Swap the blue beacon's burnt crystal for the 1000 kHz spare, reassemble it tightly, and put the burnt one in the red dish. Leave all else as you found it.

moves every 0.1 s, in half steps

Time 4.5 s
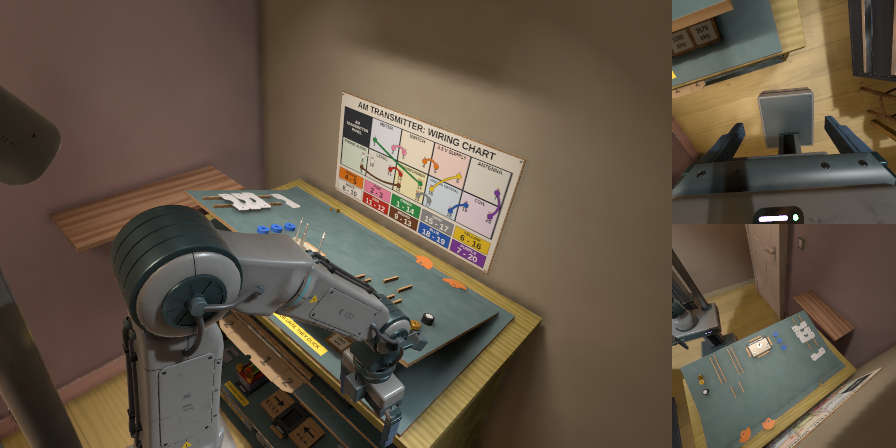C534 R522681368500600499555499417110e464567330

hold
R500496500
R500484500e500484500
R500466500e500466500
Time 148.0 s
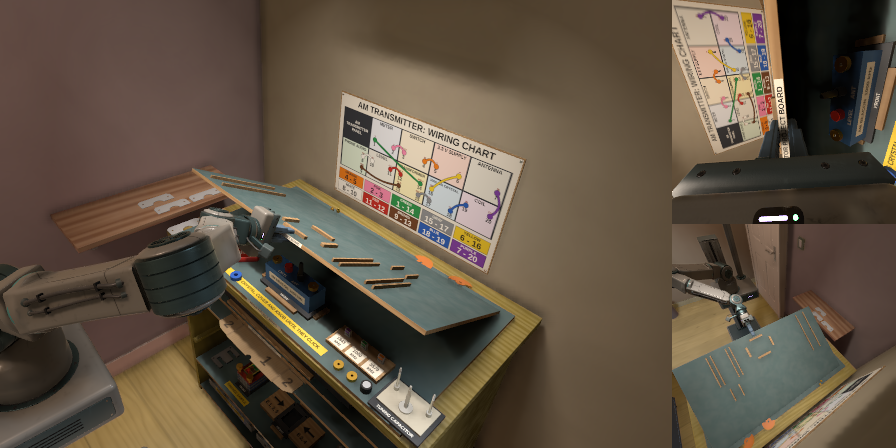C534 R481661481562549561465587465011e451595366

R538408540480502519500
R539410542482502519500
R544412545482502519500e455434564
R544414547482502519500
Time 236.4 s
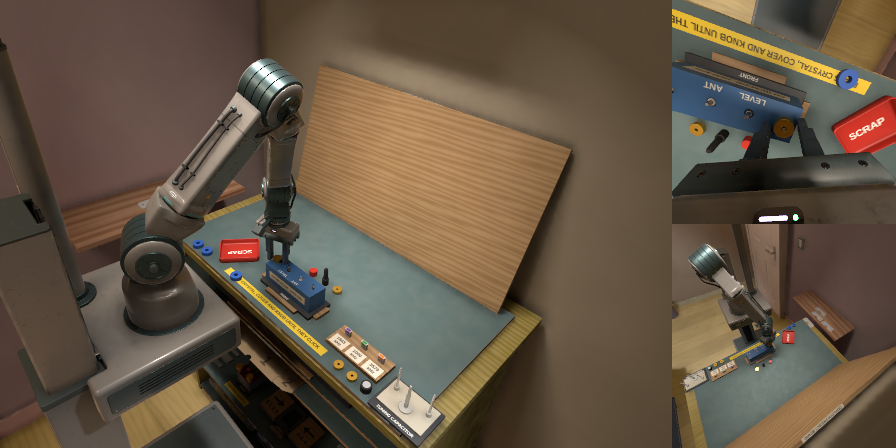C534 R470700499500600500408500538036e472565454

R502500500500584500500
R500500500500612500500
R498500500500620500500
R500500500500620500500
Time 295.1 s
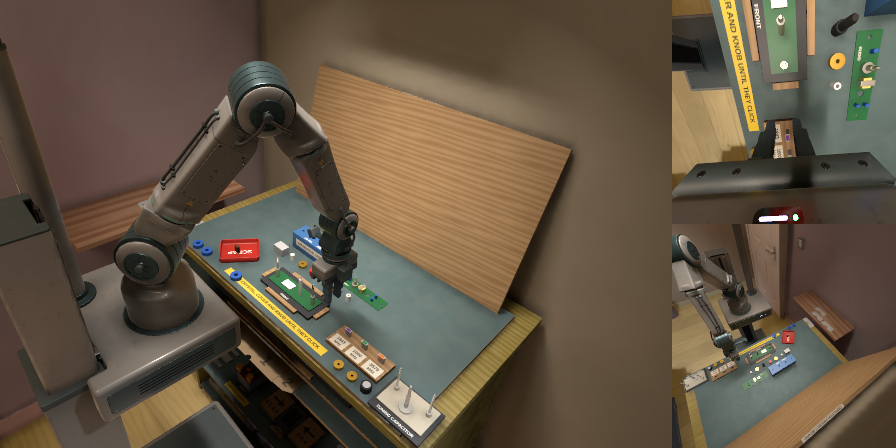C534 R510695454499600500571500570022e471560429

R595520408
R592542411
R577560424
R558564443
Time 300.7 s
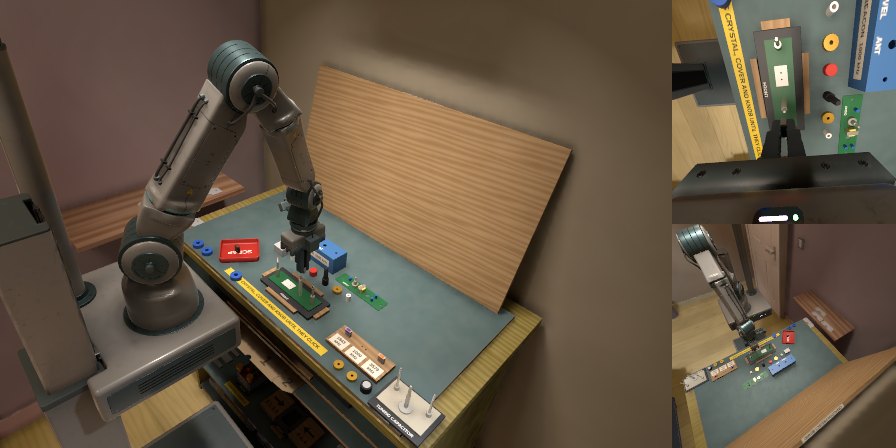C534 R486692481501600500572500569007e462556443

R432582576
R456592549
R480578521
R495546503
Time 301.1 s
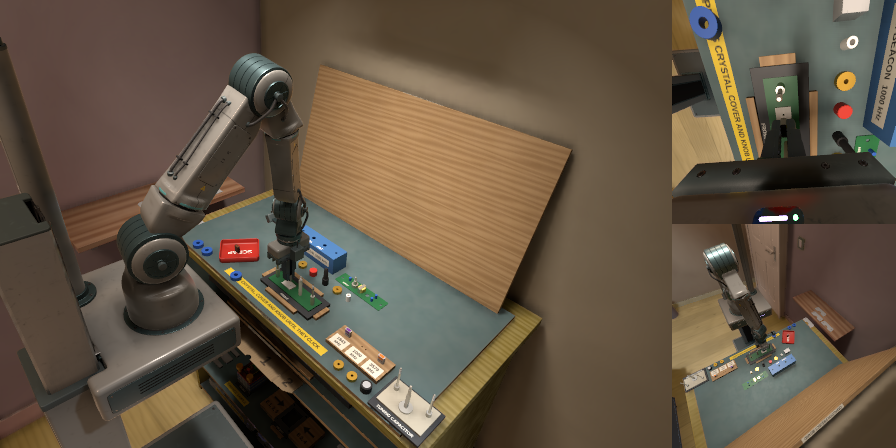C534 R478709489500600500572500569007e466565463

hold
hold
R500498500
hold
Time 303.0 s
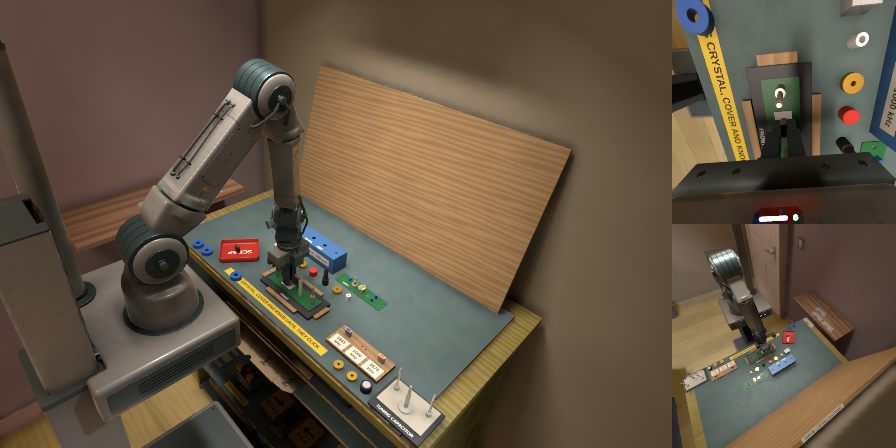C534 R478712489500600500571500570007e468568468

hold
hold
R500506500
R500498500
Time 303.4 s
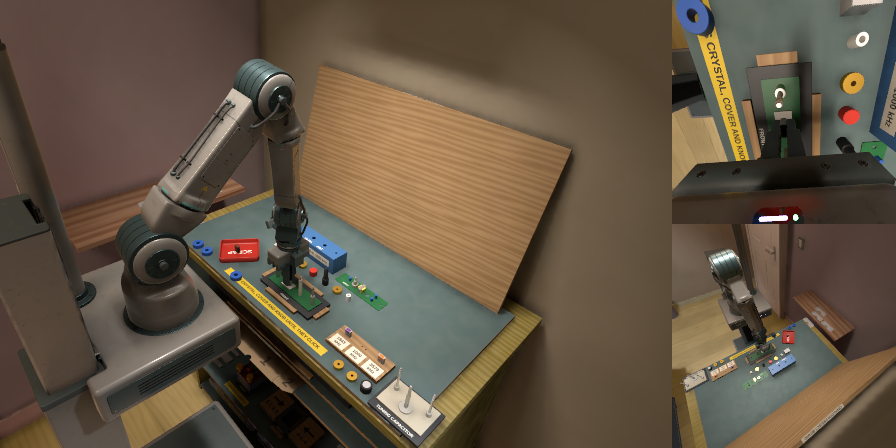C534 R478712489500600500571500570007e468568468

R500496500
hold
hold
R500500500
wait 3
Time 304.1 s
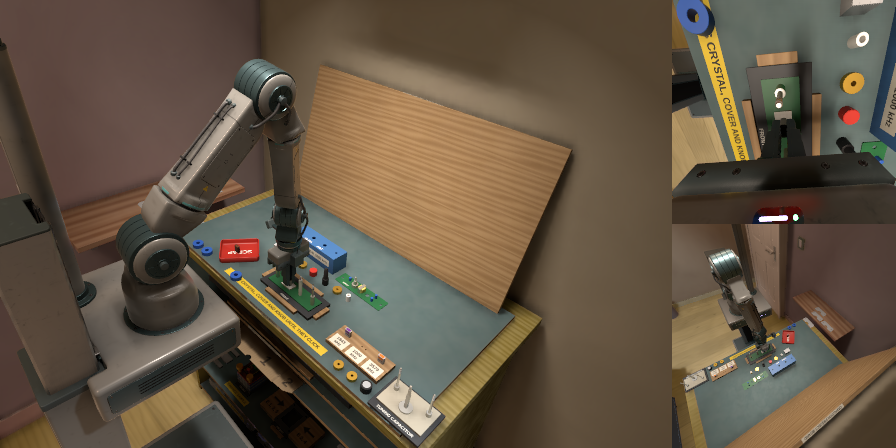C534 R478712489500600500571500570007e468568468

R500500500500500500515
hold
hold
hold
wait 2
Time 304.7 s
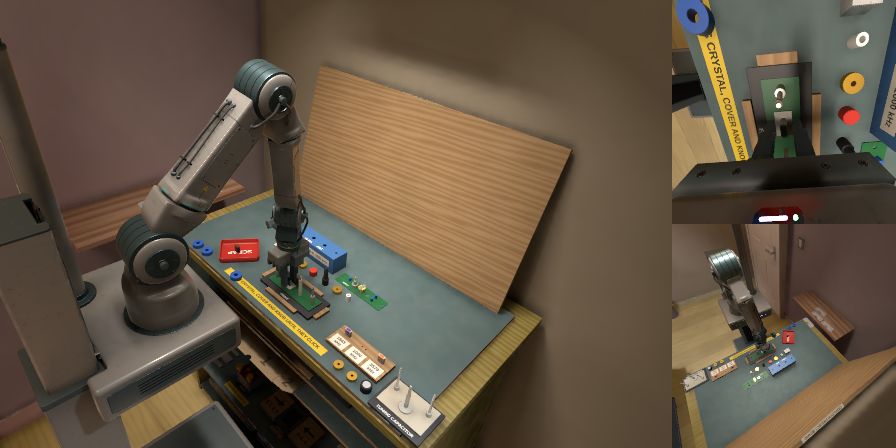C534 R478712489500600500571500570022e468568468

R500468500
R498434509
R492412537
R484416570500500500519
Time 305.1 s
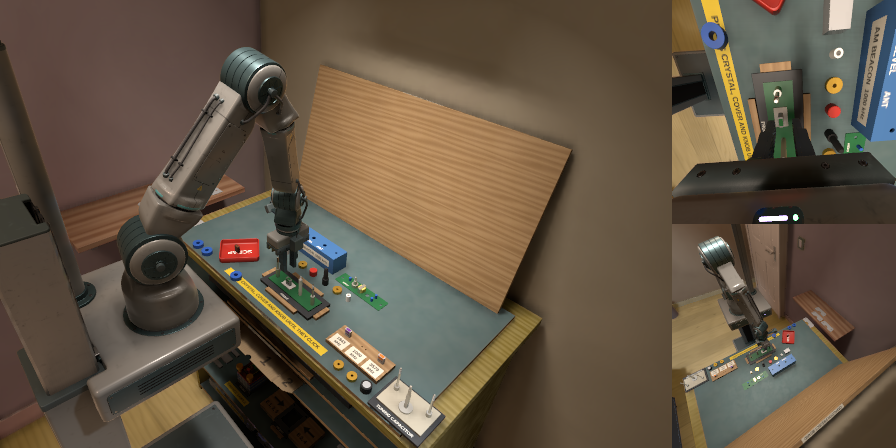C534 R477699494500600500571500570023e464562460

R477444602
R475480619
R472526626
R474556623500502502500
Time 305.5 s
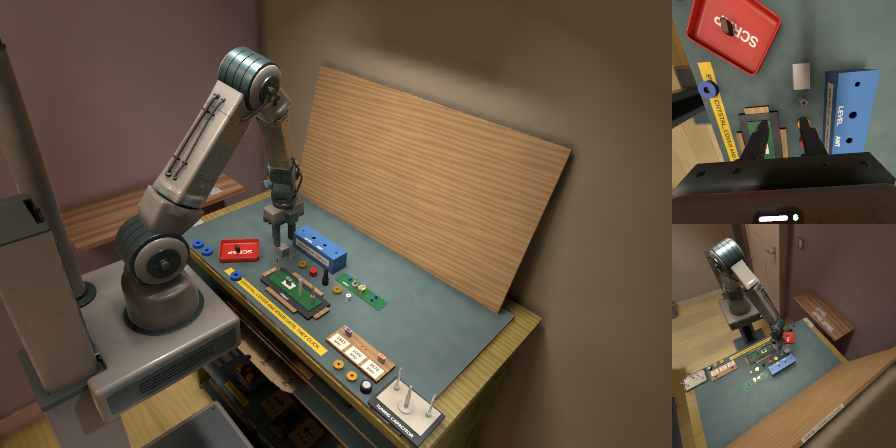C534 R472698518500600500572500570041e461564468

R479570602
R486564573
R492540537
R497516513
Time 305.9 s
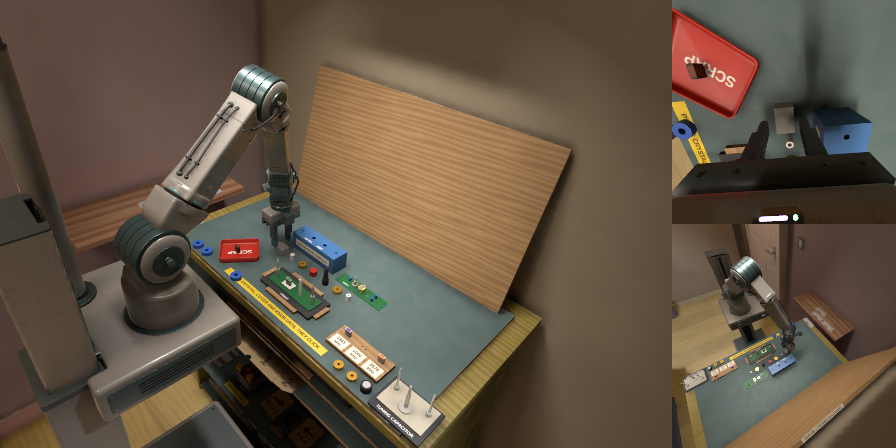C534 R470708531500600500572501569041e463576483

hold
hold
hold
R500516500
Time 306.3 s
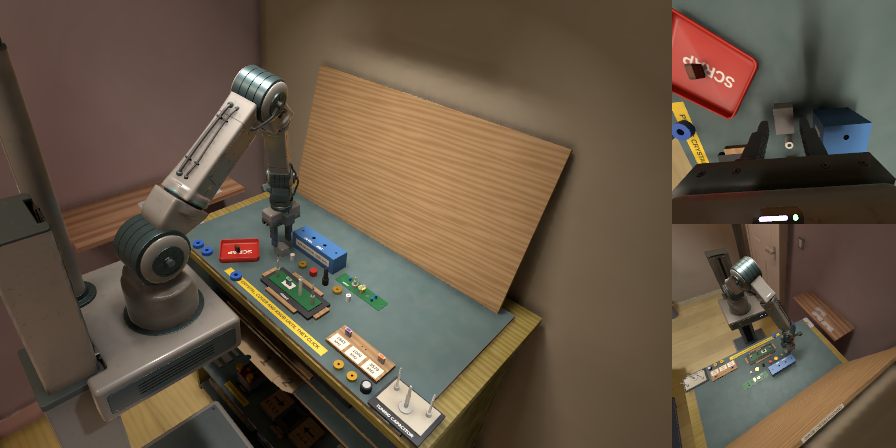C534 R470709531500600500572500569041e463576483

R500534500
R500542502
R502536501
R502520500
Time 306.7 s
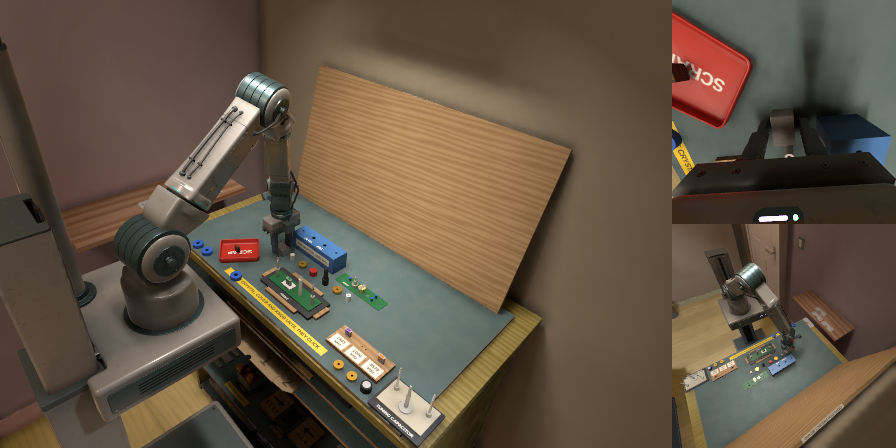C534 R470716531500600500572500569041e464580487

hold
hold
R500500498500500498460
hold
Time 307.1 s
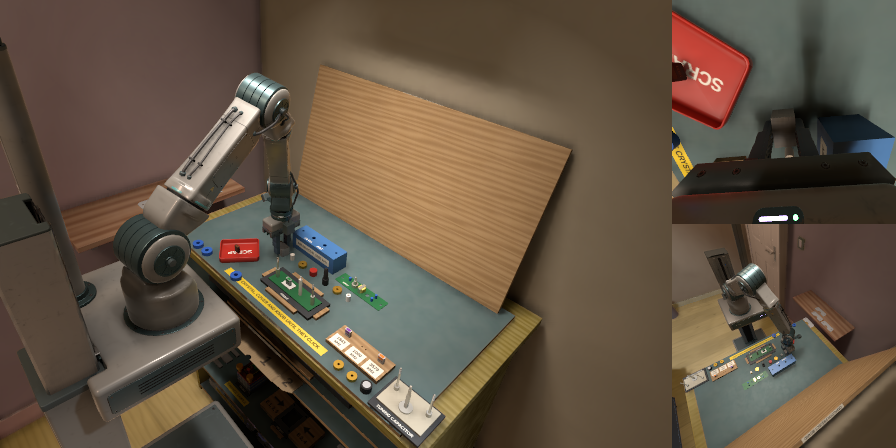C534 R470717531500600500572500569027e464581488

hold
R500500500
hold
hold
R500472500
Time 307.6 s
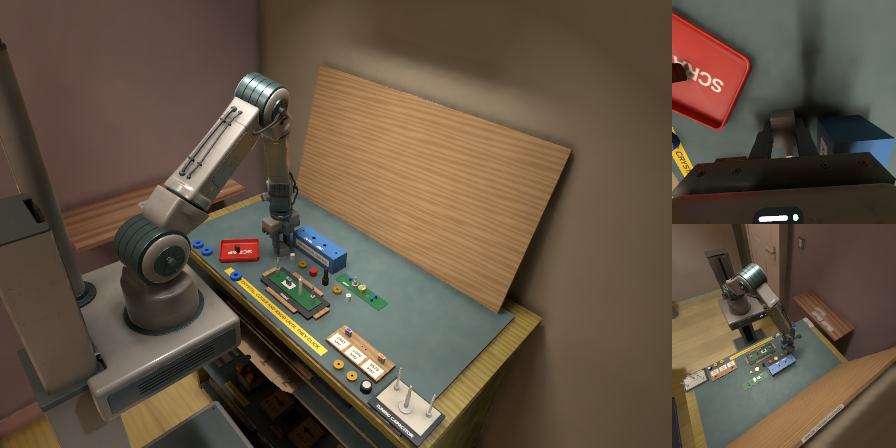C534 R470716531501600500572500569027e463581488

R501440496
R505410476
R507400453500500502500
R517414422
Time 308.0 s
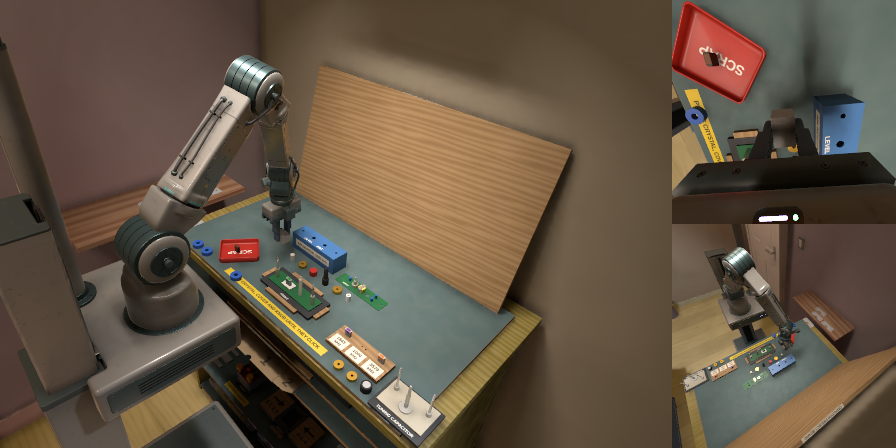C534 R471698525500600500572499569027e461569477

R523440396
R525470381
R525490381
R523504388
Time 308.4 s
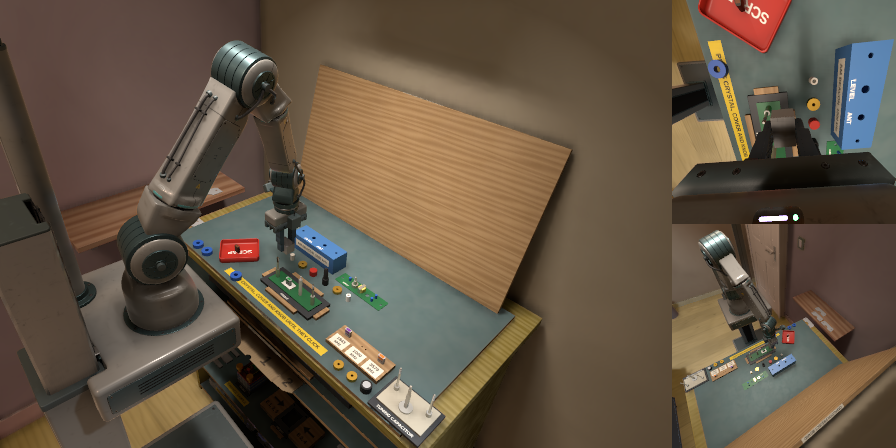C534 R476693501500600501572500569027e460559459

R522514400
R515544433
R509574467
R502586491498498499500
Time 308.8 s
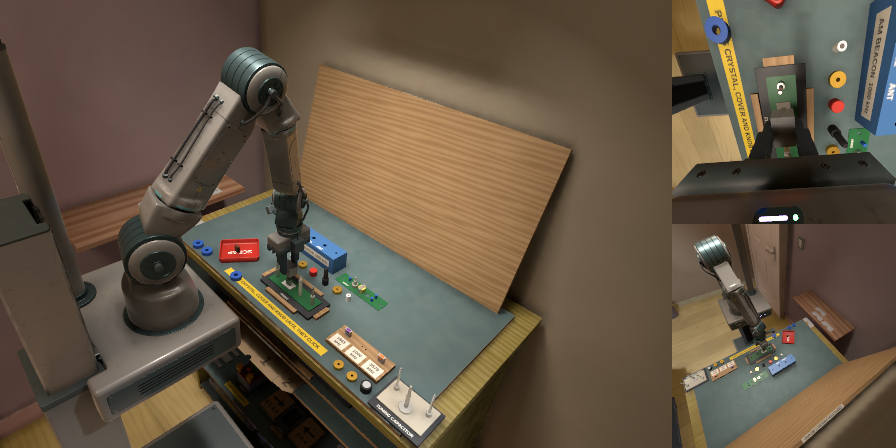C534 R478703489499600500572500569027e464561457

R502572500
R500542500
hold
hold
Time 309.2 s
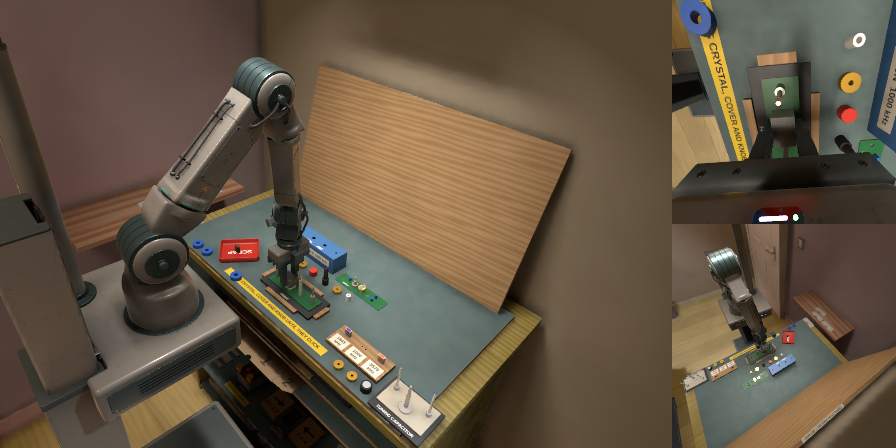C534 R478711489500600500571500570027e468567466

hold
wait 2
R500502500500502500500
hold
R502504500
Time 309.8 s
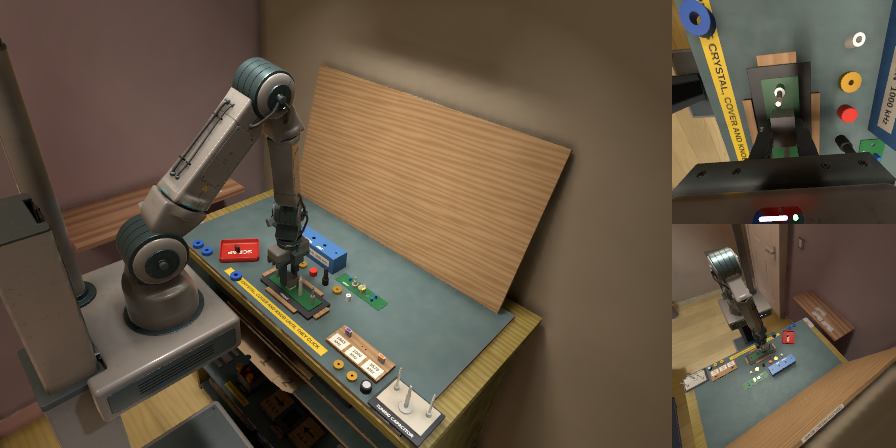C534 R478711489500600500572500569027e467567467

R502506500
R500506498
R500506500
hold
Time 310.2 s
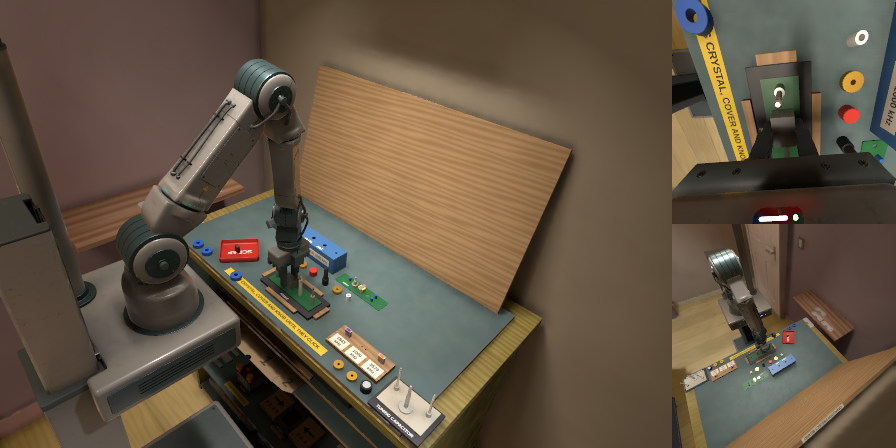C534 R478712489500600500572500569027e468568468

R500502500
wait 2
R500504500
R500508500
R500510500
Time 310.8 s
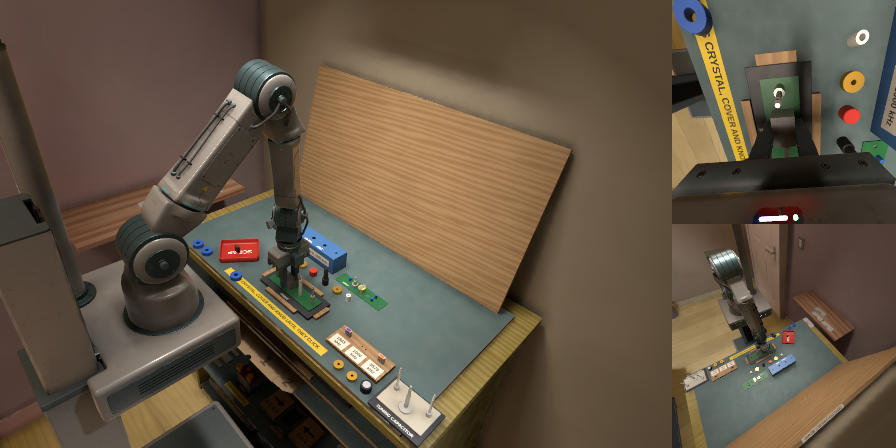C534 R478713489500600500572500569027e468569468

R500514500
hold
hold
R500504500
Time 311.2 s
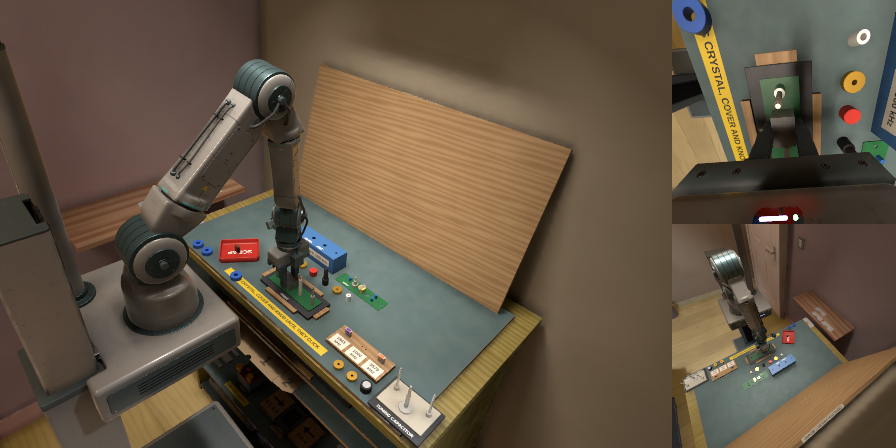C534 R478713489501600499572500569027e468569469

R500498500
R500496500
hold
hold
R500500500500500500500
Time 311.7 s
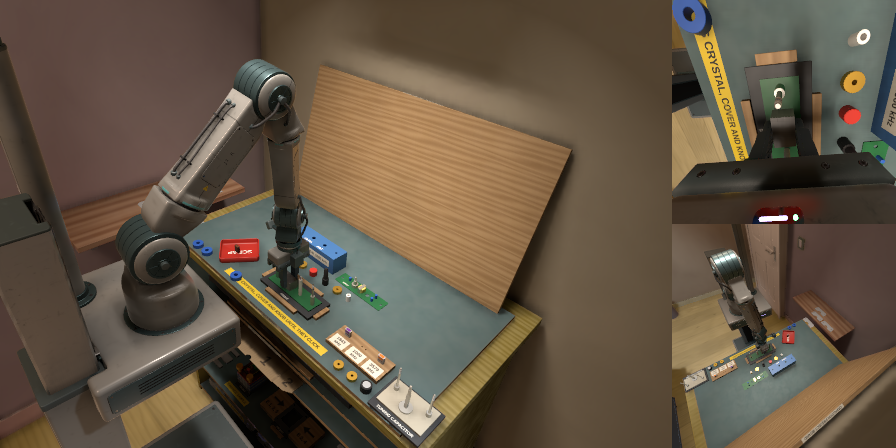C534 R478713489501600499572500569027e467569469

hold
hold
hold
R500500500500500500514
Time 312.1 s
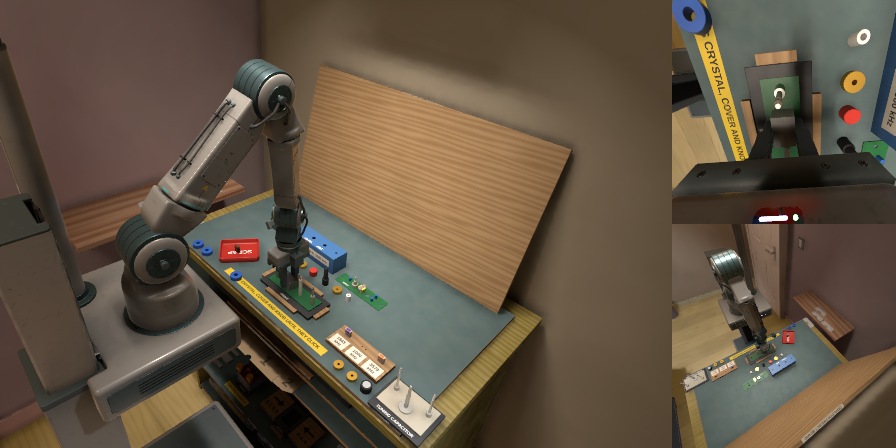C534 R478713489501600499572500569027e467569469

hold
hold
hold
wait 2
R500470500500500502500
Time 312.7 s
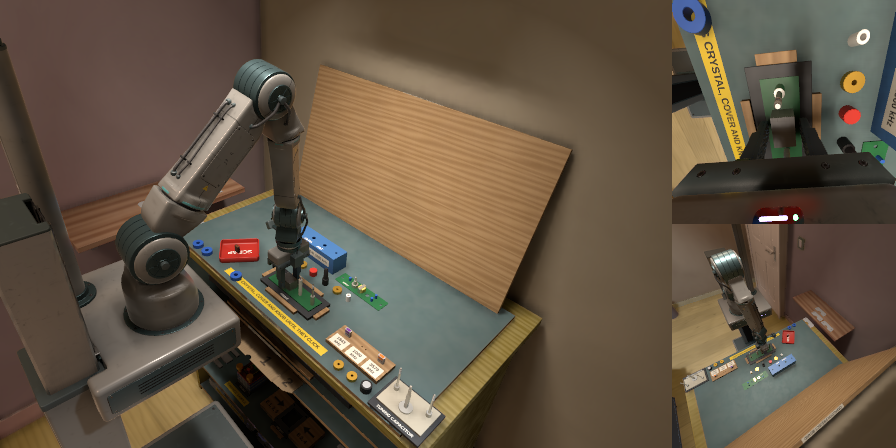C534 R478713489501600499572500569041e467569469

R500440500
R501418498
R508420498
R539446501
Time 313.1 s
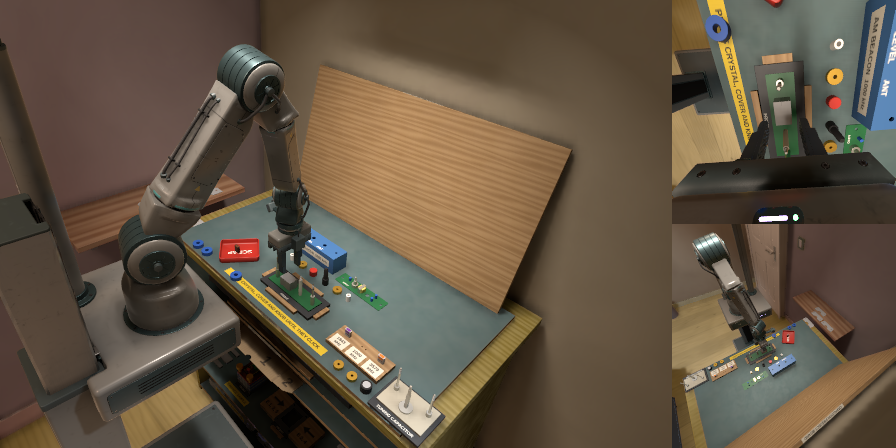C534 R480697489500600500572500569041e463560455

R572476501500500500497
R599496501
R612500502
R617500501
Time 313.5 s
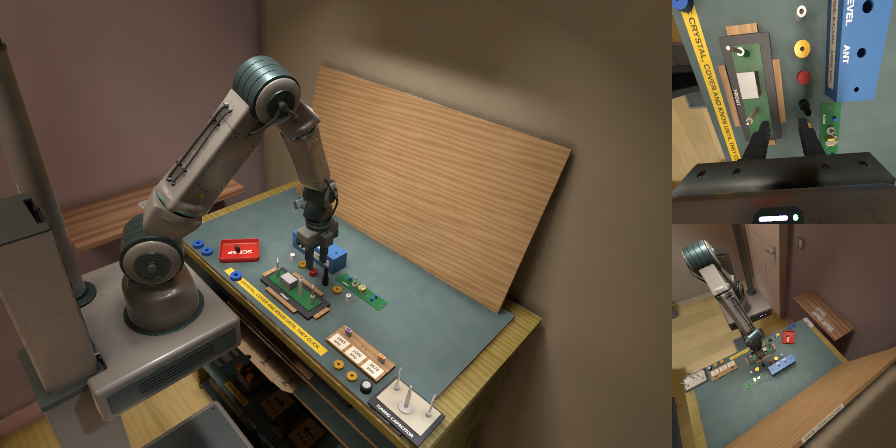C534 R500696489500600500572500569038e471563449

R620502503
R620516503502498500500
R613534502
R593550501500500500500
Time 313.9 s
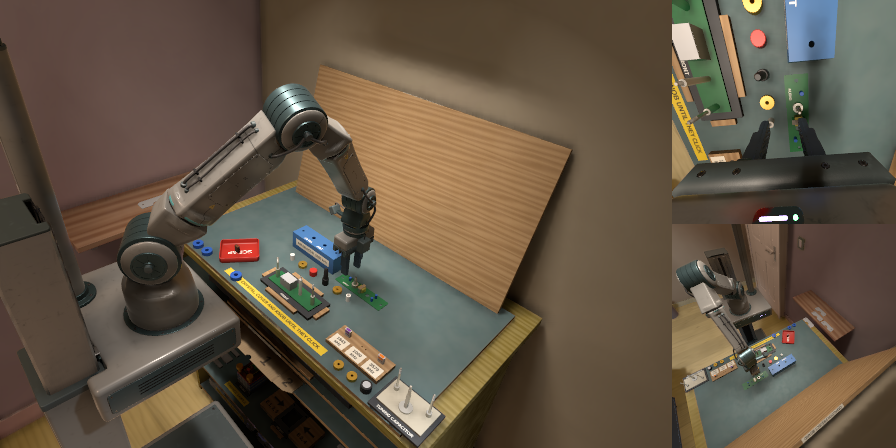C534 R524700490500600500572500570038e484573446

R566552501
R535534502
hold
R500500500
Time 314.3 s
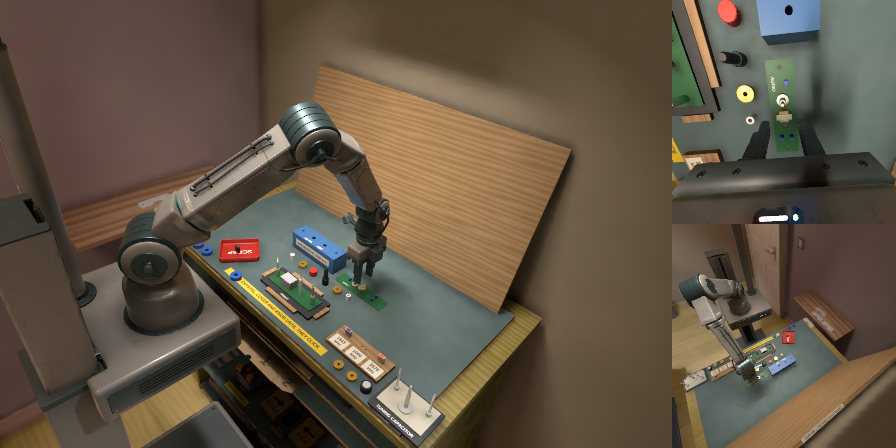C534 R531706490500600500572500570038e491581447

hold
R500504500
R500522500
R500544500
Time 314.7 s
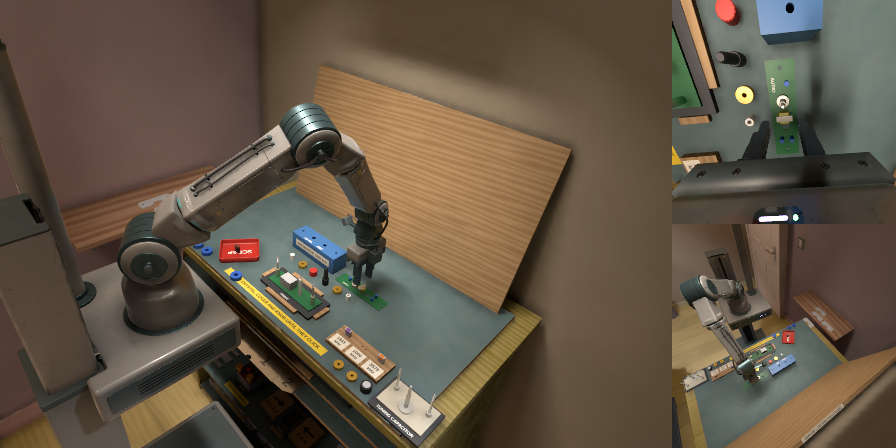C534 R530709490500600500572500570038e491582447

R500554502
R500550502
R500530500
hold
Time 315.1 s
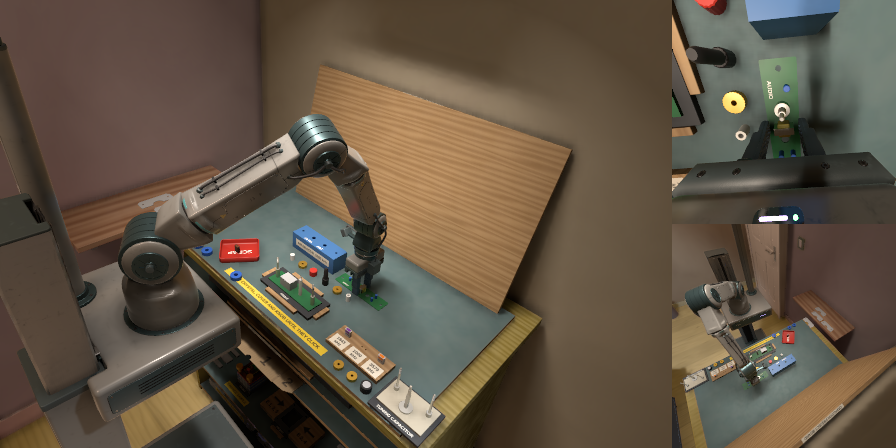C534 R530717490500600500572500570038e494588450

hold
R498498500500500500483
hold
R500500500
hold
R500500500500500500495
R500500500
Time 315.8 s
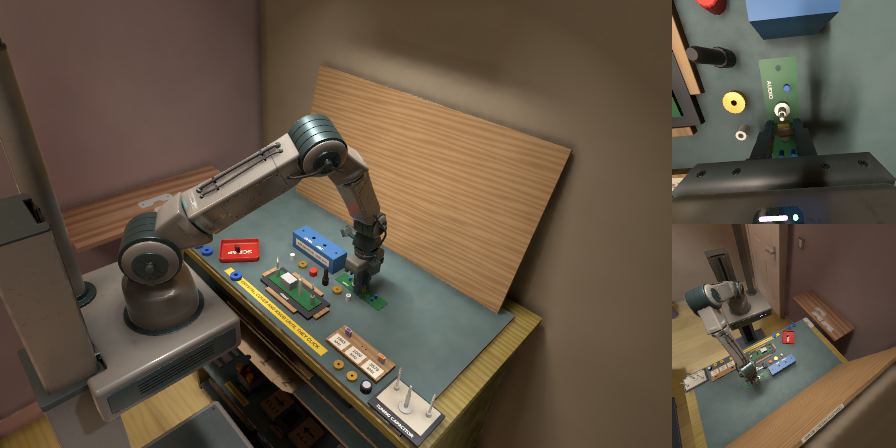C534 R530717490500600500572500570025e494588450

hold
hold
R500468500
R494432499
R468398495
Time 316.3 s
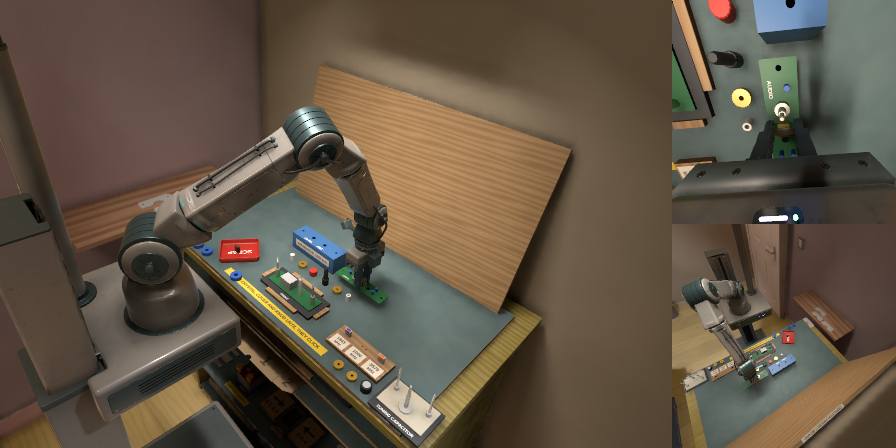C534 R530708490500600500572500570025e492584448

R437390492
R403412488
R378448488500500500500
R367480486
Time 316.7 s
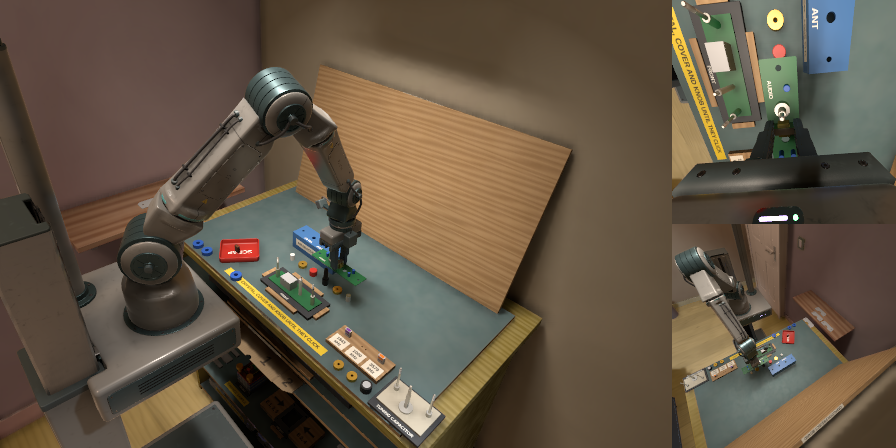C534 R509693488501600500572499569025e477566445

R367494486
R375500484
R390502487
R428508492
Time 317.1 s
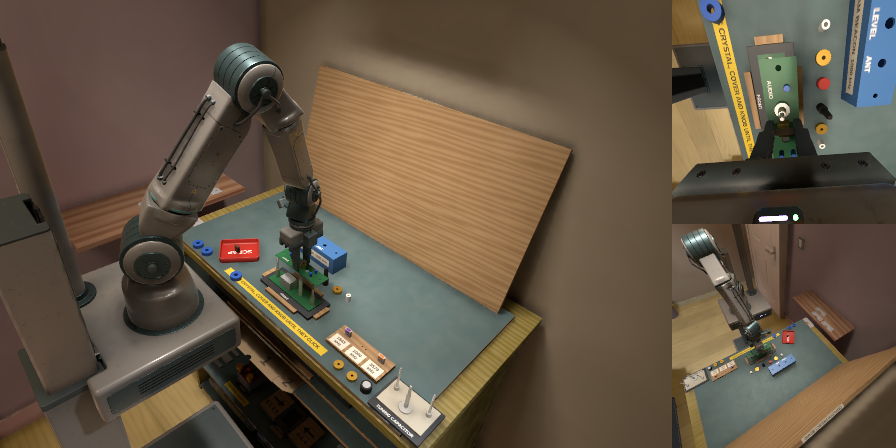C534 R485693485501600500572499570025e464557447

R466514496
R492512500
hold
R500500500
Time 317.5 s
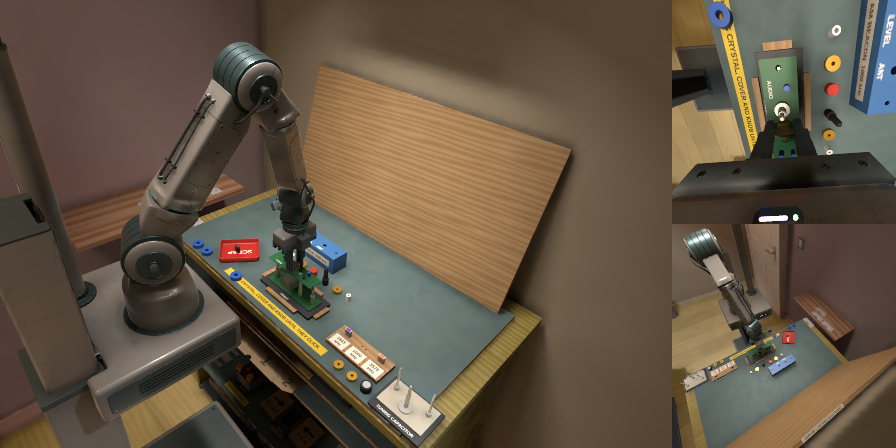C534 R483695485500600500572500570025e463557449

hold
hold
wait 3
R502504501
R502508501
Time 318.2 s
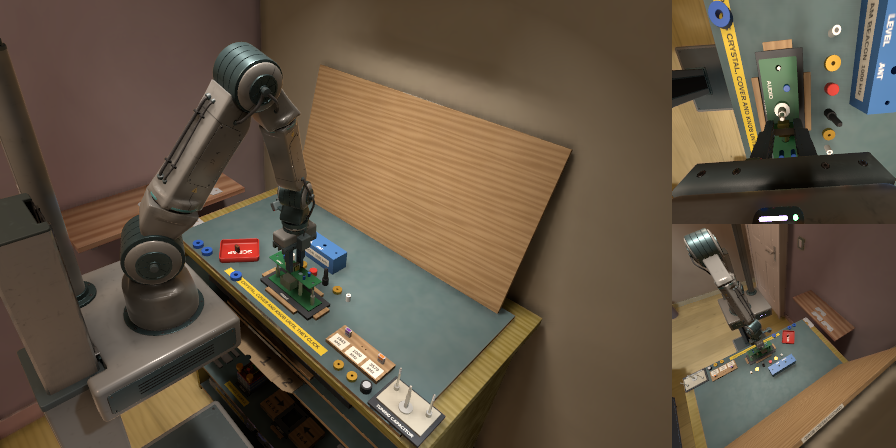C534 R483695485500600500572500569025e463558449

R500512500
R500512500
R500510500
R500510500
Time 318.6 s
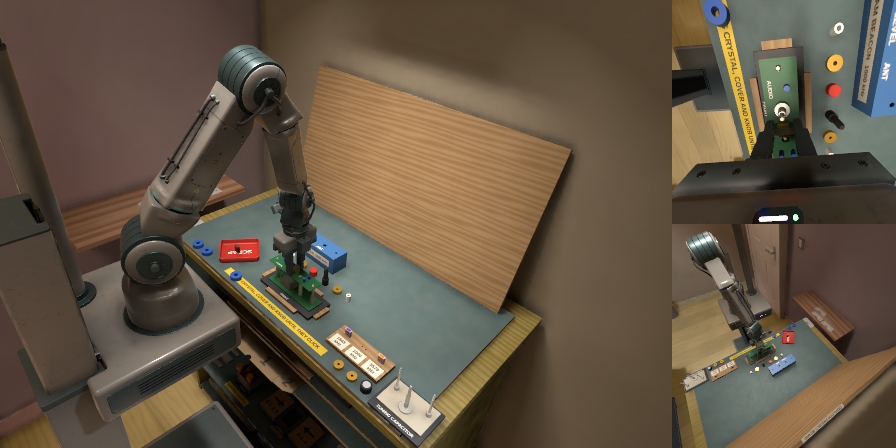C534 R483697485500600500572500570025e465559451

R500510500
R500512500
R500512500
R500512500
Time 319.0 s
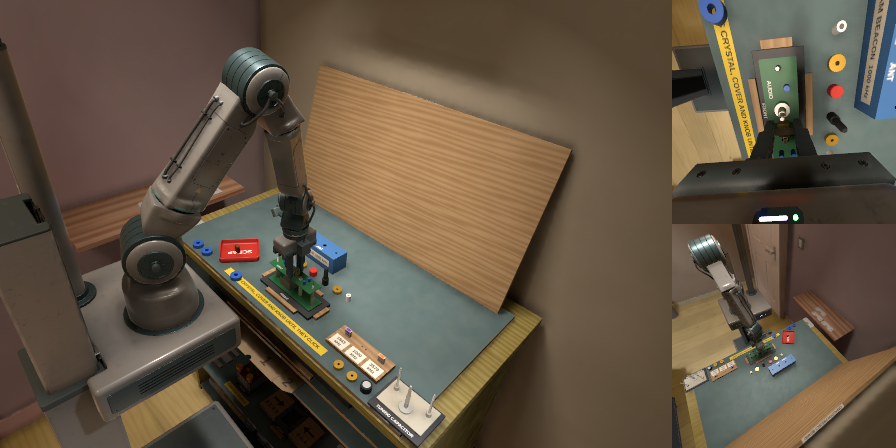C534 R483700485500600500572500570025e466560453

R500510500
R500510500
R500510500
R500512500
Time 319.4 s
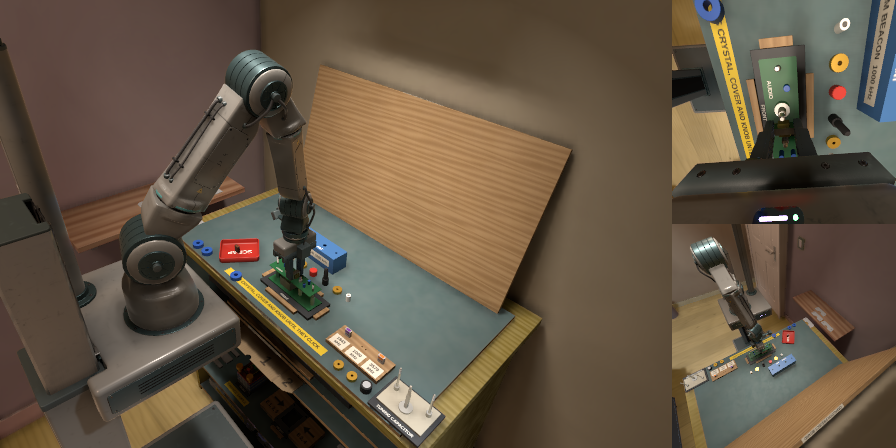C534 R483702485500600500572500570025e467562455

R500512500
R500510500
R500510500
R500510500
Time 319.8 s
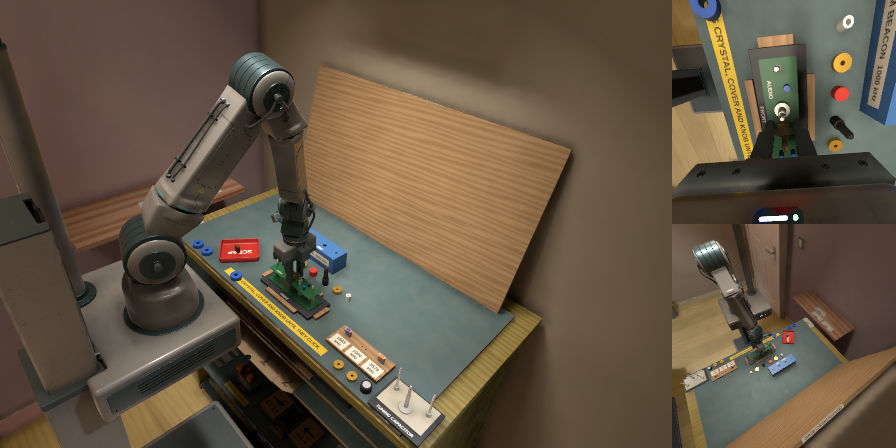C534 R483705485500600500572500570025e468563457

R500510500
hold
hold
hold
R500500500500500500513
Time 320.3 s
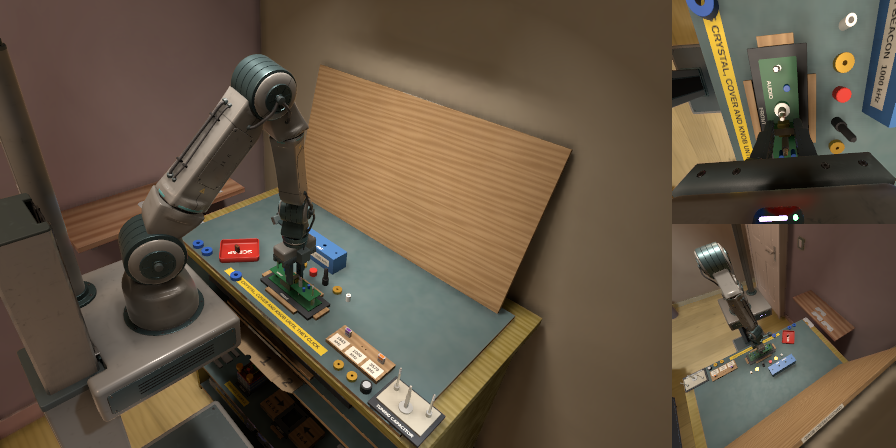C534 R483706485500600500572500569025e469564458

hold
hold
hold
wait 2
R500468500
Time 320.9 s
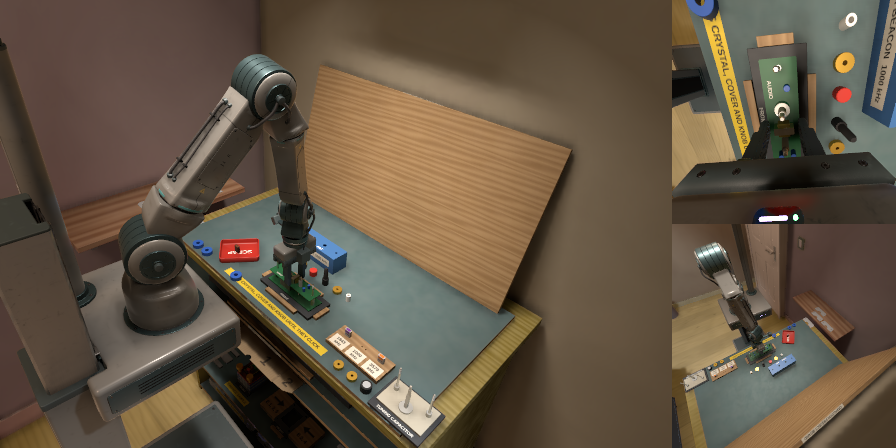C534 R483706485500600500572500569038e469564458

R502442500
R513444495
R532468495500502500488
R572488491
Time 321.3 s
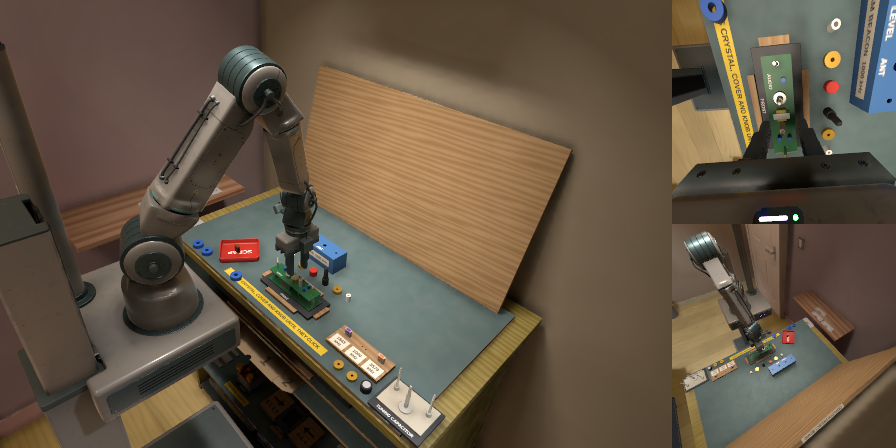C534 R486696485501600500572499569026e465559449

R607500485
R629528480
R632556483500498500500
R610572486
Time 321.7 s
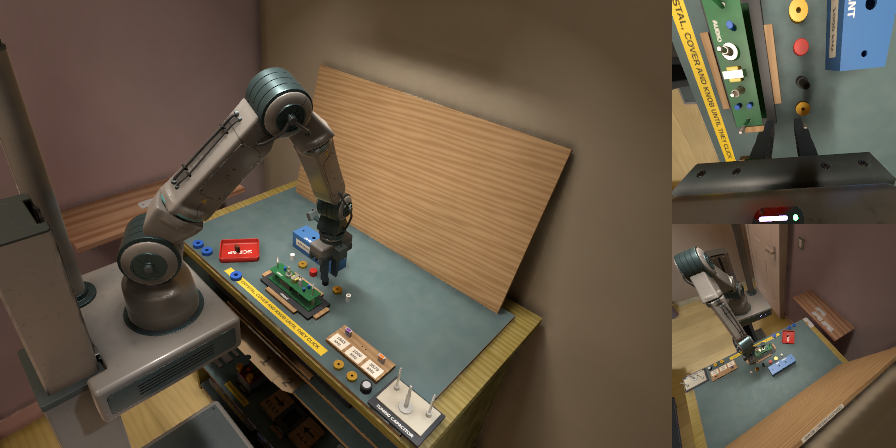C534 R510701481500600500572500569026e479568444

R582570489
R543544492
R514518499
hold
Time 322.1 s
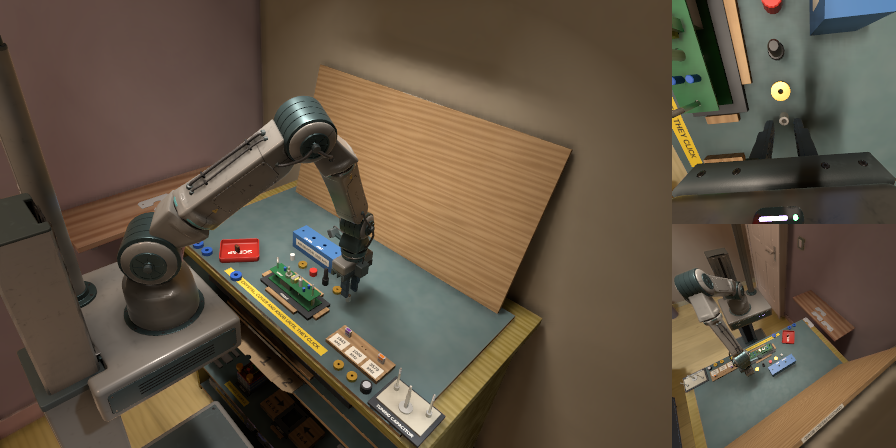C534 R521711480500600500572500569026e488578444

R498500500
R500502500
R500514502
R499526502
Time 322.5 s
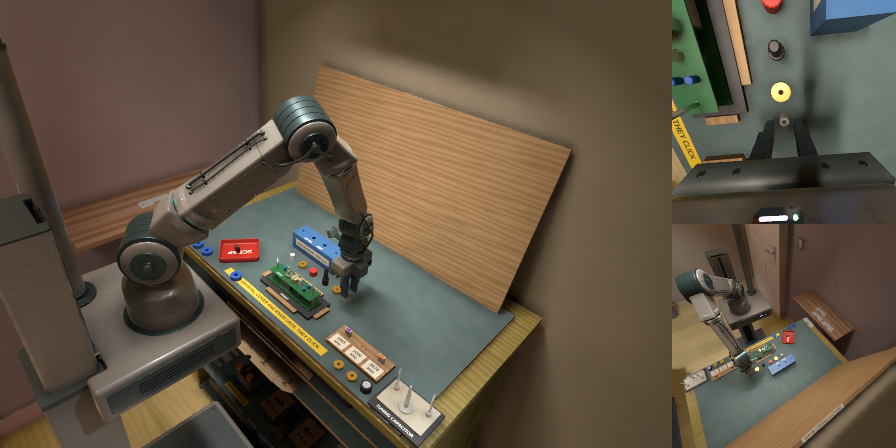C534 R521712480500600500572499569026e489578445

R500532502
R500528500
R500516500
hold
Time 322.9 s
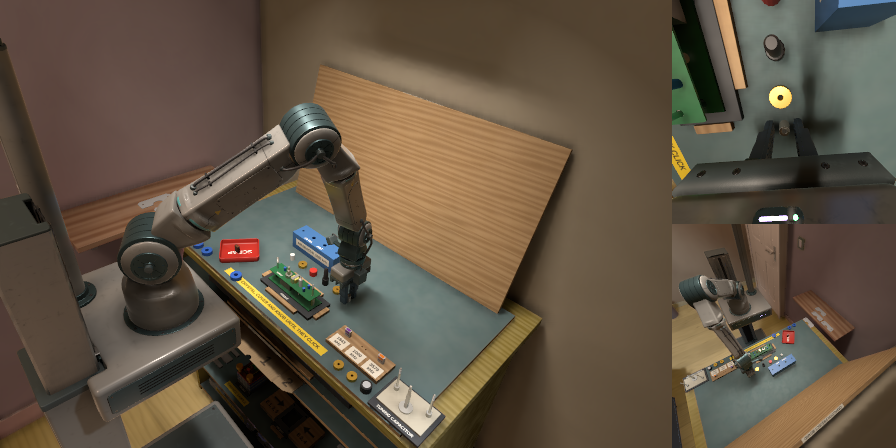C534 R520717480500600500572500570026e491582447

R500500500
R500500500498500500484
hold
R500500500500500500500
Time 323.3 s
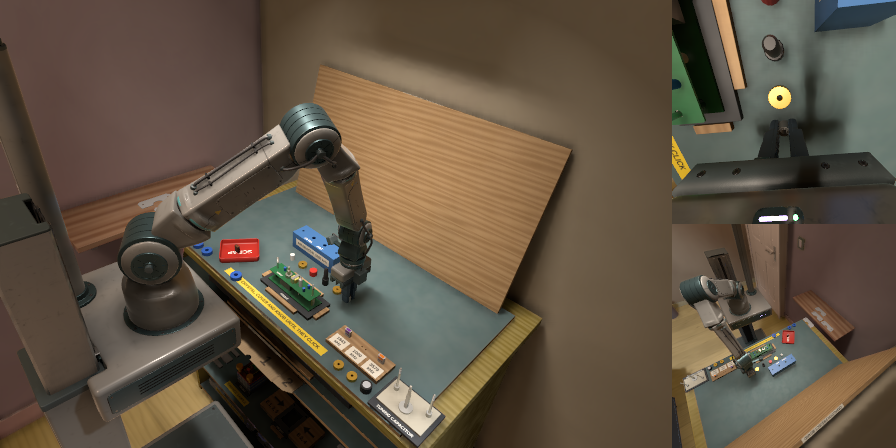C534 R521717480500600499572500570012e491582447

hold
hold
R500500500500500500497
hold
hold
